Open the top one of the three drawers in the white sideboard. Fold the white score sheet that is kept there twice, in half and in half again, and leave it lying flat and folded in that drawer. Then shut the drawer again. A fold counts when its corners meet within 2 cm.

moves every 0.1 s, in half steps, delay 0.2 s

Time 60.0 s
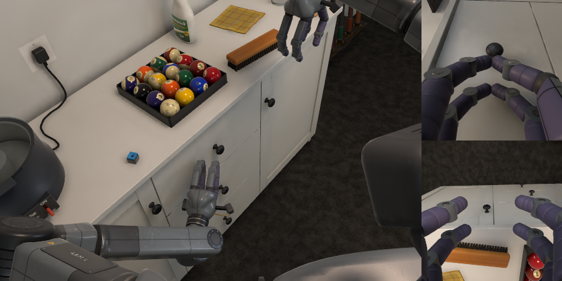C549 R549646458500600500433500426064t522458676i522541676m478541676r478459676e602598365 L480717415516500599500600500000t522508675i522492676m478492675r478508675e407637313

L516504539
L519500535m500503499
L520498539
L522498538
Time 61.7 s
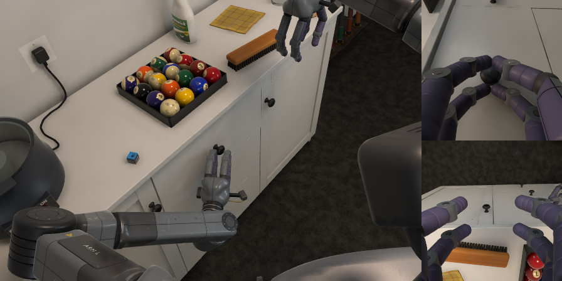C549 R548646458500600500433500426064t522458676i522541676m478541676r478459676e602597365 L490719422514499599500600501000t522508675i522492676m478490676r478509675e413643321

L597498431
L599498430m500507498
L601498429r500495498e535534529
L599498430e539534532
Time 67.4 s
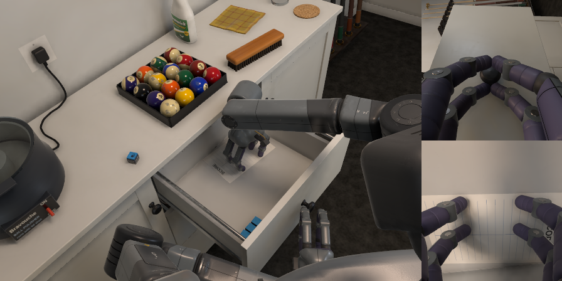C549 R509735434500600500424500435064t522458676i522541676m478541676r478459676e586635366 L549719368514500599500600500000t522508675i522492676m478490677r478507676e443678329

Ri500501500m500501500
hold
R507512492
R511508478500498500500
R518506461497494499500i500501501
R525506449497490499500m500501501
R528506442499486498500e557480506
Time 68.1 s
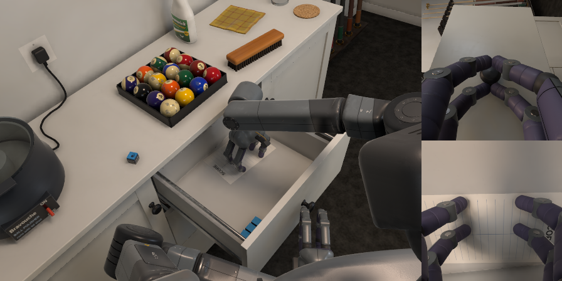C549 R510735432500600501425500434064t522458676i522541675m478541676r478459676e591633367 L549719368514500599500600500000t522508675i522492676m478490677r478507676e443678329

R530508441500484500500r500499500e556476504
R522502455497488499500
R509492482
R487488509
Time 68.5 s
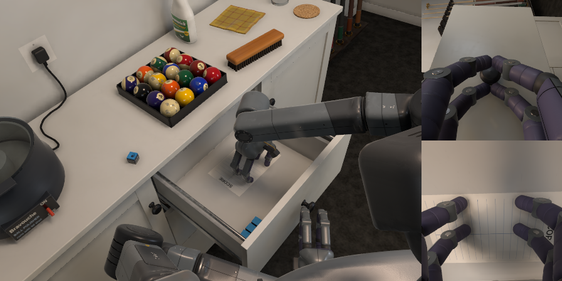C549 R515735420500600501432500427064t522458676i522541676m478541676r478458676e603628368 L549719368514500599500600500000t522508675i522492676m478490676r478508676e443678329

R467490531500500500500r500501500
R465504532i500499500m500499500
R481516519
R497516506
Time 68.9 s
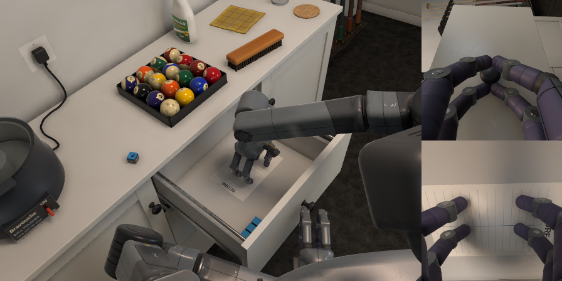C549 R511733423500600500433500426065t522458676i522542676m478542676r478458676e595631368 L549719368514500599500600500000t522508675i522492676m478490676r478508676e443679329

hold
hold
Rt500505500i500495500m500495500r500505500
hold
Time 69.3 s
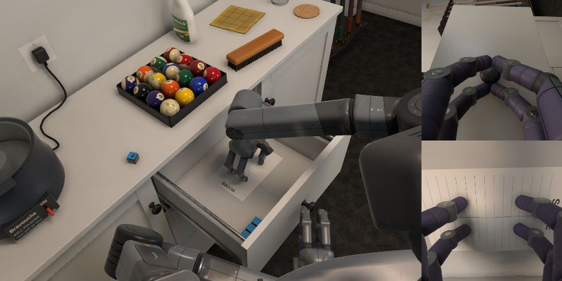C549 R509735424500600500433500426064t522458676i522542676m478542676r478458676e594632368 L549719368514500599500600500000t522508675i522492676m478490676r478508676e443678329

Rt500505500i500495500m500495500r500505500
Rt500505500i500495500m500495500r500505500
Rt500501500i500499500m500499500r500501500
Rt500503499i500494499m500494499r500506499
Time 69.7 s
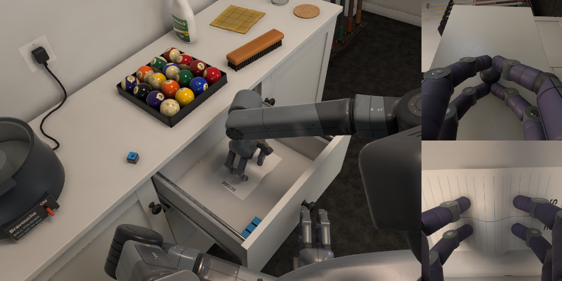C549 R509735424500600500433500426055t522464676i522538676m478538676r478462676e594632368 L549719368514500599500600500000t522508675i522492676m478490676r478508676e443678329

Rt500506499i500489498m500489498r500511498
Rt500509498i500486497m500486497r500513497
Rt500508499i500489498m500489498r500511498
R503504501r500506499
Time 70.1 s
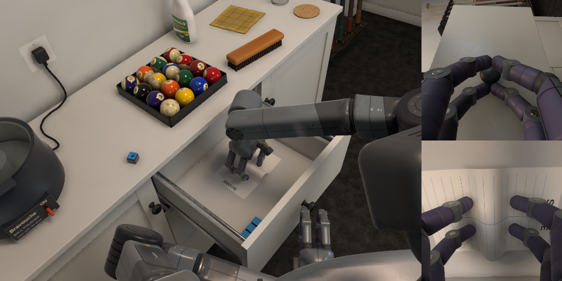C549 R509735424500600500433500426041t522469675i522530675m478529675r478470675e594632368 L549719368514500599500600500000t522508675i522492676m478490676r478507676e443678329

Ri500499501m500499501r500501501
Rt500500501m500501501
Ri500502501m500502501r500498501
Ri500502501m500503501r500498501
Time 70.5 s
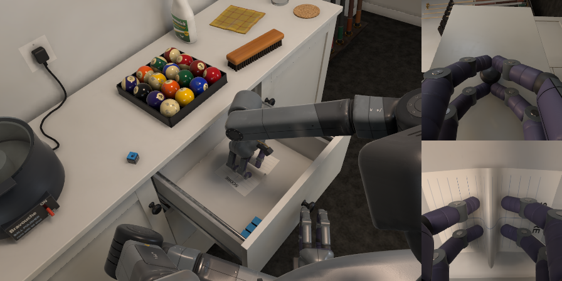C549 R509735425501600500433500426028t522475675i522523674m478523674r478477674e593632368 L549719368514500599500600500000t522508675i522492676m478490676r478508676e443678329

Ri500502501
Rt500500501i500501501m500501501r500500501
Rt500508498i500489497m500489497r500511497
R503506501t500519493i500475490m500474490r500525490
R503504501t500527488i500464482m500463482r500536482
R503498501t500521490i500471485m500471485r500529485
R503490501t500517493i500476489m500475488r500526488 Lt500497499
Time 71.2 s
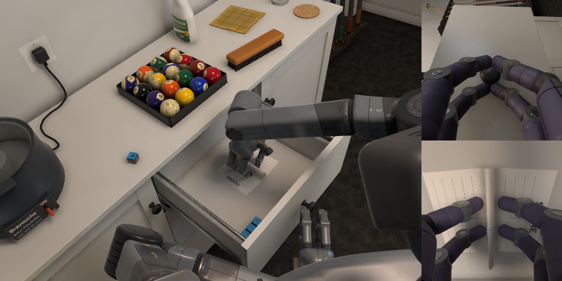C549 R509736425501600500433500426000t522489670i522508669m478509669r478491669e593632368 L549719368514500599500600500000t522508675i522492676m478490676r478507676e443679329

R503488501i500476488
R503488501t500518492i500475487m500473486r500527486
R502488499t500520491i500474486m500472485r500528485e498486501
R502486499i500473485m500471484 Lt500498499
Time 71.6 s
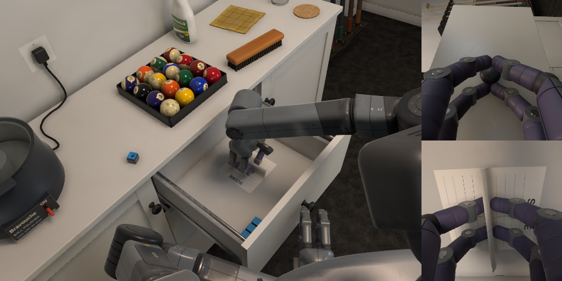C549 R509734425500600500433500426000t522489672i522507670m478509671r478491671e594631368 L549719368514500599500600500000t522507675i522491676m478490676r478507676e443678329

R503484501t500520490r500529484
R503486501t500521490i500471484m500470484
R501484502t500521489r500530483
R501484502m500470483
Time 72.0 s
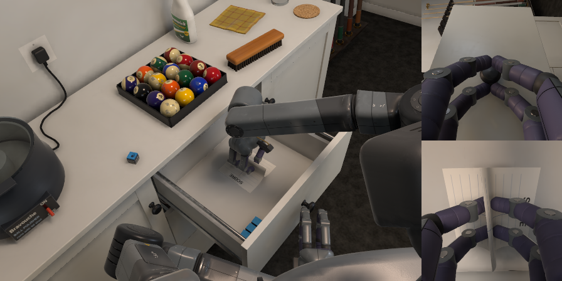C549 R509731424500600500433500426000t522490673i522508671m478509671r478491671e595629368 L549719368514500599500600500000t522508675i522491676m478490676r478508676e443678329

R503480501t500522489i500470483m500469483r500531483
R500462491496500505500t500522488
R494440480491500509500m500469482r500531482
R491434473486500512500t500523488i500469482r500532482e526474502
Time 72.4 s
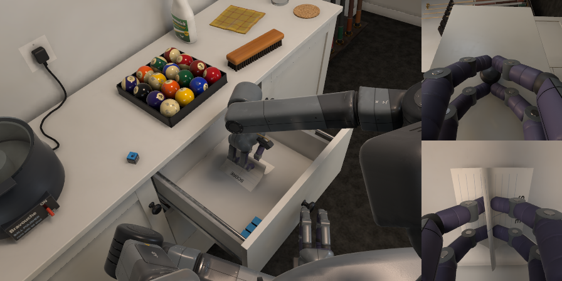C549 R509727424500600500433500426000t522490673i522508672m478509672r478491672e597626368 L549719368514500599500600500000t522508675i522491676m478490676r478508676e443678329

R490444467482500514500m500468481
R489462463478500518500
R487478462475500522500
R489492461474500523500r500532481
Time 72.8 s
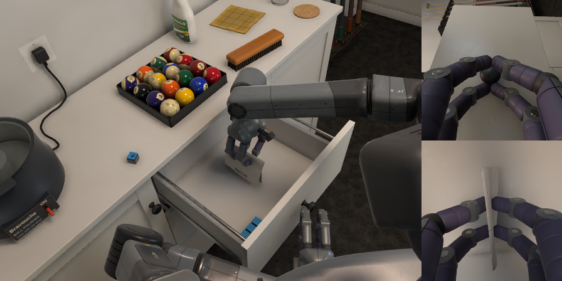C549 R506714417491599489433486427000t522490673i522508672m478509672r478491672e603623368 L549719368514500599500600500000t522508675i522491676m478490676r478508676e443678329

R488498464474498523500
R489504465474500525500
R490510464473500526500e521538496
R490516464473500526500e515540494
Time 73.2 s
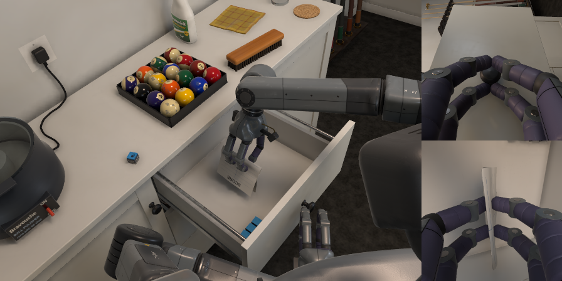C549 R502711408475592471438462431000t522490673i522508672m478509673r478491672e608630368 L549719368514500599500600500000t522508675i522491676m478490676r478508676e443678329

R490518469475500522500
R495514482483500516500
hold
R502500499
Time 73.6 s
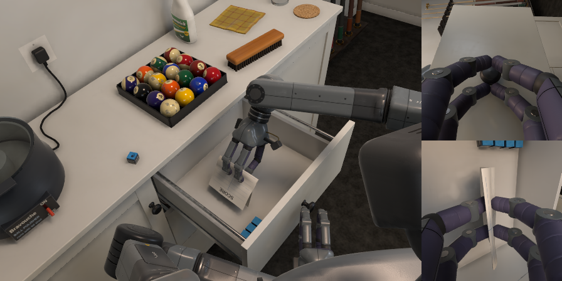C549 R499714400460580455446440441000t522490673i522508672m478509673r478491672e611638367 L549719368514500599500600500000t522508675i522491676m478490676r478508676e443678329

hold
R503500501
hold
hold
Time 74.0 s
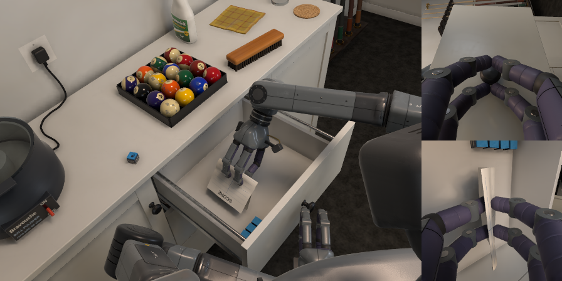C549 R499714400459579454447439441000t522490673i522508672m478509673r478491672e611638367 L549719368514500599500600500000t522508675i522491676m478490676r478508676e443678329

hold
R508522507
R515544515
R519552519
R520544521e490514498
R522536520
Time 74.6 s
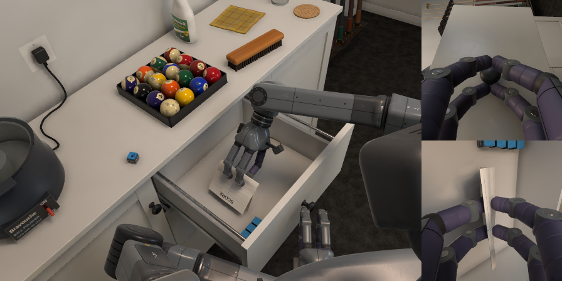C549 R501721402459579454447439441000t522490673i522508672m478509673r478491672e609642366 L549719368514500599500600500000t522508675i522491676m478490676r478508676e443678329

R522530520
R523530522
R521526523t500521489i500471484m500471484r500529484
R515516515504500495500t500517492i500477488m500476488r500524488
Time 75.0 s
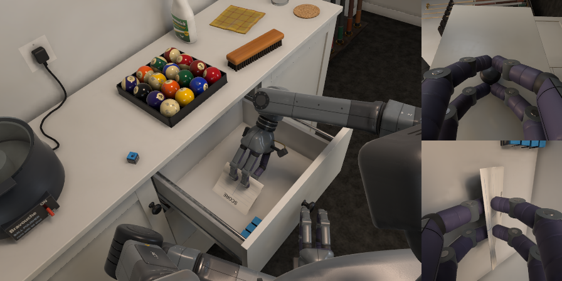C549 R505728406459579454447439441000t522490673i522508672m478509673r478491672e607645366 L549719368514500599500600500000t522508675i522491676m478490676r478508676e443678329

R508506507511500490500t500515493i500479490m500478490r500521490
R505500504514500488500t500510496i500486494m500485494r500515494
R507500505514500488500t500499499i500499500m500499499r500501499
R505500506514500488500t500490501i500512503m500511502r500489502
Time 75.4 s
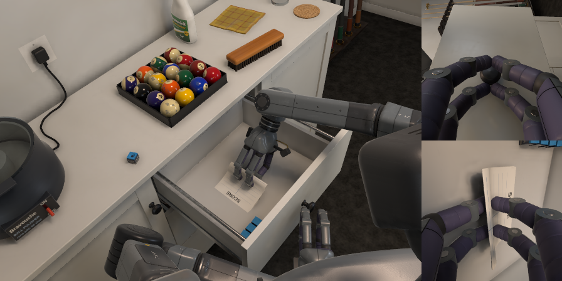C549 R508731409463583458444444438000t522490674i522508672m478509673r478491673e607643366 L549719368514500599500600500000t522508675i522491676m478490676r478508676e443678329

R506502503514500488500t500492502i500511504m500510503r500490503
R505500504512500489500t500487502i500516503m500515503r500485503e500474504
R507500505514500488500t500494501i500507501m500507501r500493501
R512500514518500484500t500495500i500506500m500506500r500494500
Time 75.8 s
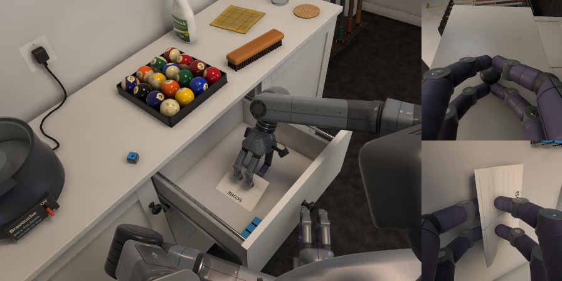C549 R509732411471590467440456433017t522482675i522517676m478517676r478482675e608639367 L549719368514500599500600500000t522508675i522491676m478490676r478508676e443678329

R519498519523502479500
R523492522524504476500
R522486520524508476500
R510470511522526477500
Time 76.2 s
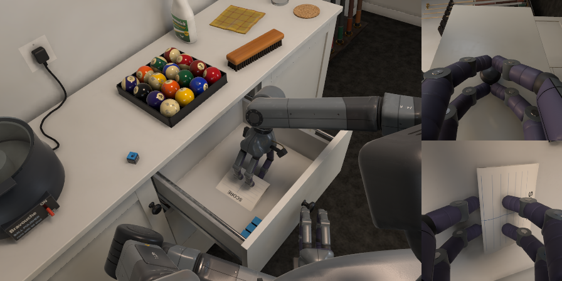C549 R512732414483597481435475429030t522475676i522525676m478525676r478475676e608632368 L549719368514500599500600500000t522508675i522491676m478490676r478508676e443678329

R498456496518546479500t500498500i500502500m500502500r500498500e488446504
R489456488510560486500e481452503
R485466485504566491500t500496500i500504500m500504500r500496500
R487478484502568495500t500496500i500504500m500504500r500496500
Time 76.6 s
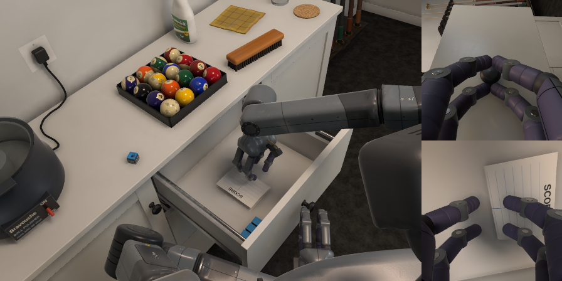C549 R513723415498600499413498451034t522474676i522526676m478526676r478473676e605622368 L549719368514500599500600500000t522508675i522491676m478490676r478508676e443678329

R490482485501570497500t500496500i500504500m500504500
R487484484500572500500t500495500i500505500m500505500r500496500e493484499
R484484482498572501500r500496500e488482499
R483484480498570501500t500495500i500506500m500505500r500494500e488484499
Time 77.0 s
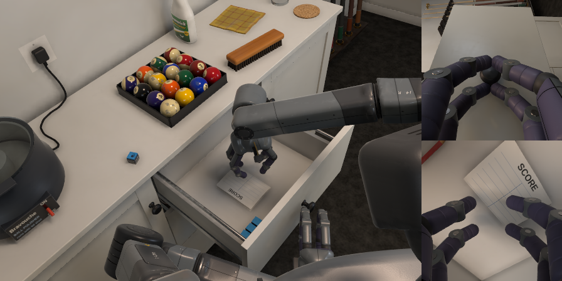C549 R510719413501600500400501494042t522469676i522530676m478530676r478470676e603619368 L549719368514500599500600500000t522508675i522491676m478490676r478508676e443678329

R484484482501570502500i500504500m500504500r500496500
R485484481501572502500t500495500i500506500m500506500r500494500
R486482482498566501500
R492490489498540501500
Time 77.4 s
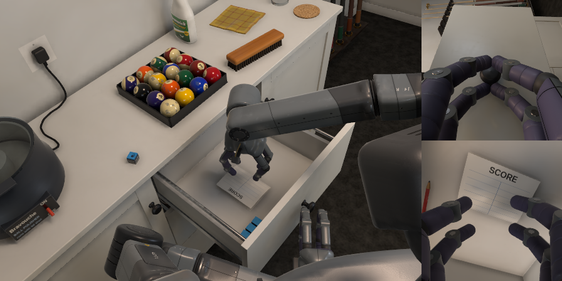C549 R506716408500600501411500546053t522464676i522536676m478536676r478464676e602615368 L549719368514500599500600500000t522508675i522491676m478490676r478508676e443678329

R499498498500514500500
hold
hold
R511532512497498504500e501514502
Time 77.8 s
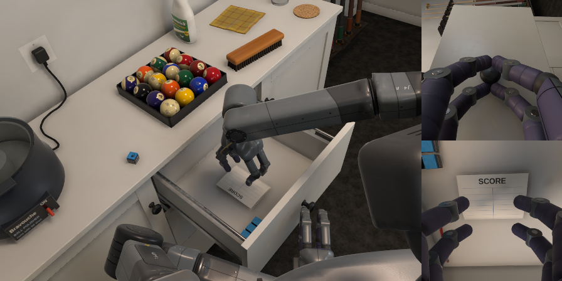C549 R505714406500600500426500567060t522461676i522539676m478539676r478461676e601615368 L549719368514500599500600500000t522508675i522491676m478490676r478508676e443678329

R517564525494498505500e501532502
R518574527494498505500
R513564520496498505500
R509552509
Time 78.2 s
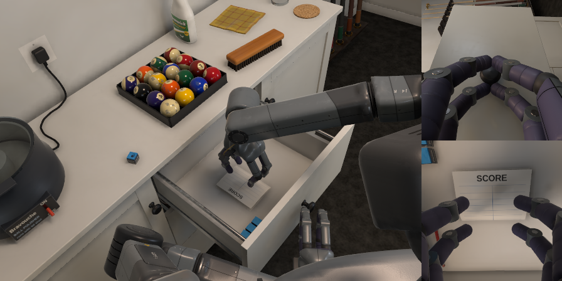C549 R507723409498600497425500566060t522461676i522540676m478539676r478460676e601621368 L549719368514500599500600500000t522508675i522491676m478490676r478508676e443678329

R505540504
R503530501
R503522501
R503512501
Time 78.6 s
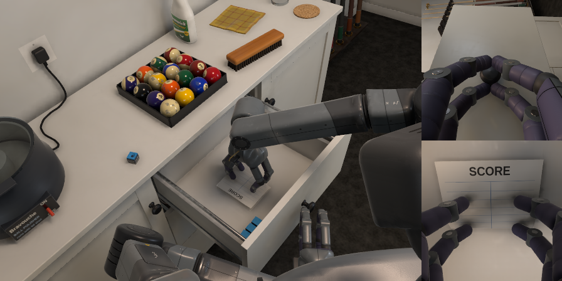C549 R508733411497600496425501566060t522461676i522540676m478539676r478460676e600627368 L549719368514500599500600500000t522508675i522491676m478490676r478508676e443678329

hold
hold
Rt500505500i500495500m500495500r500508500
Rr500510500
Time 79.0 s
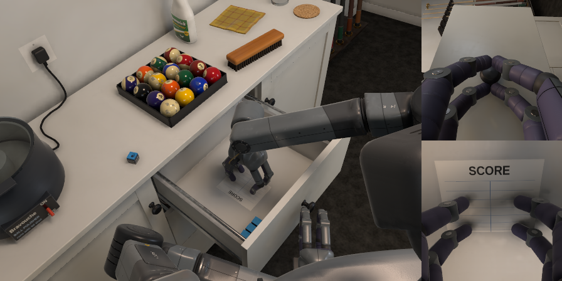C549 R507735411497600497425500566060t522461676i522540676m478539676r478460676e599627368 L549719368514500599500600500000t522508675i522491676m478490676r478508676e443678329

Rt500505500i500495500
Rt500505500i500495500m500495500r500505500
Rt500504500i500495500r500504500
Rt500503500m500495500
